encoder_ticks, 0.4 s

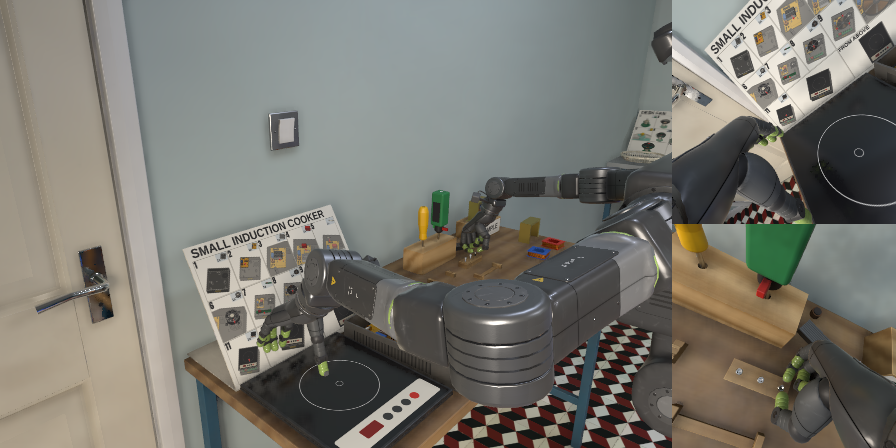R joints 74 36 -78 32 92 -61 1, 618 -392 23, -32 21 -92, 94 -7 -34, 6, tips 17 32 107, 18 62 108, 6 44 74, -10 40 66, -22 39 60. L joints 54 87 -60 104 72 -47 23, 454 470 133, 0 0 -100, -100 -1 0, 96, tips 15 12 123, 21 -106 124, 4 -106 125, -13 -107 122, -28 -104 102. Torso joints 286. Base. Camera -135 940 627, 69 -65 -32, -69 -72 -2
2895,2459,1155,2417,3092,1354,2065,6,17,32,107,18,62,108,6,44,74,-10,40,66,-22,39,60,2658,3043,1369,3233,2870,1516,2313,96,15,12,123,21,-106,124,4,-106,125,-13,-107,122,-28,-104,102,286,0,0,2048

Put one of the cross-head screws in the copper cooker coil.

2892,2456,1156,2413,3091,1357,2063,0,17,37,107,18,57,108,6,44,74,-10,40,66,-21,39,60,2658,3043,1369,3233,2870,1516,2313,96,15,12,123,21,-106,124,4,-106,125,-13,-107,122,-28,-104,102,286,0,0,2048
